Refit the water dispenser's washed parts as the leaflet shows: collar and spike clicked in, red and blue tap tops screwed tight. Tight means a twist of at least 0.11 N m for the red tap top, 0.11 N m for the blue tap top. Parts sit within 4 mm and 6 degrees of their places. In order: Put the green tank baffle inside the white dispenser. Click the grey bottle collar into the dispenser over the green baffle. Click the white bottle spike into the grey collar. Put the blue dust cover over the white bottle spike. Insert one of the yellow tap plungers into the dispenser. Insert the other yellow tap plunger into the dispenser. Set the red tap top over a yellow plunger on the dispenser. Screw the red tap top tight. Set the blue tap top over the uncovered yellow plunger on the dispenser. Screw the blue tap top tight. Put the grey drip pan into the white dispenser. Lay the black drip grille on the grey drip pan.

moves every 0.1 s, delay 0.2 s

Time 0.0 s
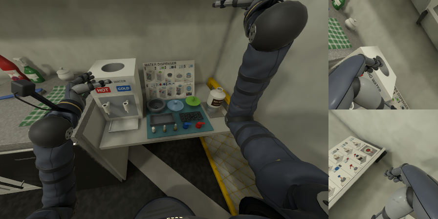C545 R552500368455497589588482544096t515488623i521606624m504606625r487607622l472604602e574584322 L440552344555496584583493445096t515512623i521394624m504394625r487393622l472396602e415624258 E490545

hold
R500498500 L500498500
R500493500e500494500 L500493500e500494500
R500487500e500487500 L500487500e500487499
R500481499e500482500 L500481499e500481499
R500477499e499477501 L500477499e500478503
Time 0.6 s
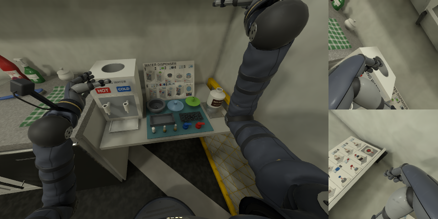C545 R552500368455497589588482544096t515488623i521606624m504606625r487607622l472604602e574584322 L440552344555496584583492445096t515512623i521394624m504394625r487393622l472396602e415625258 E490545

R500475499e499475502 L500475500e500477505
R500476500e499476502 L500476500e500478504
R500478500e500478501 L500478500e500479502
R500481500e500481499 L500481500e500480499
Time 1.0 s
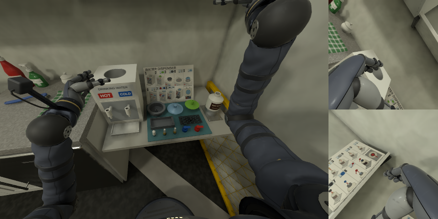C545 R552499368455497589588482544096t515488623i521606624m504606625r487607622l472604602e573584322 L440551344555496584583493445096t515512623i521394624m504394625r487393622l472396602e415625259 E490545

R500481500e500481499 L500481500e500480498
R500480500e500480500 L500480499e500479499
R500479500e500479500 L500479499e500479500
R500480500e500480500 L500480500e500480500
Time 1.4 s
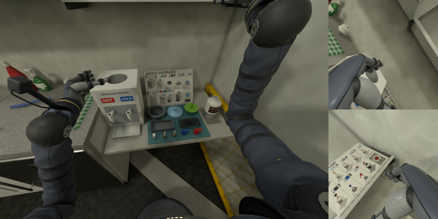C545 R552499368455497589588482544096t515488623i521606624m504606625r487607622l472604602e573582322 L440551344555496584583492445096t515512623i521394624m504394625r487393622l472396602e415623259 E490545

R500480499e500480500 L500480500e500480500
R500480499e500480500 L500480500e500480500
R500480500e500480500 L500480500e500480499
R500480500e500480500 L500480500e500480499
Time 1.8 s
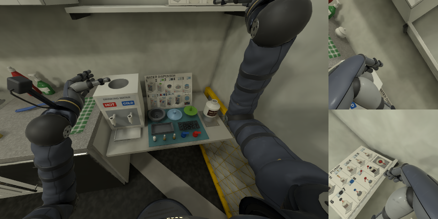C545 R552499368455497589588482544096t515488623i521606624m504606625r487607622l472604602e573582322 L440550344555496584583492445096t515512623i521394624m504394625r487393622l472396602e415623259 E490545

R500481500e501481499 L500481500e500480498
R500484500e502484498 L500484500e501482494
R500490500e502490497 L500490500e501488493
hold
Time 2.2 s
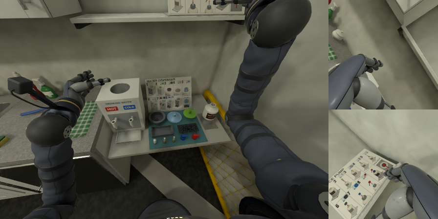C545 R552500368455497589588482544096t515488623i521606624m504606625r487607622l472604602e573583322 L440552344555496584583492445096t515512623i521394624m504394625r487393622l472396602e415624258 E490545

hold
L500500500
hold
hold
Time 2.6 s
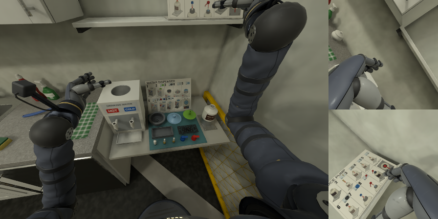C545 R552501368455497589588482544096t515488623i521606624m504606625r487607622l472604602e574584322 L440553344555496584583492445096t515512623i521394624m504394625r487393622l472396602e415625257 E490545

hold
R499503501499500500500
R496511504497499499500
R492521509495499499500
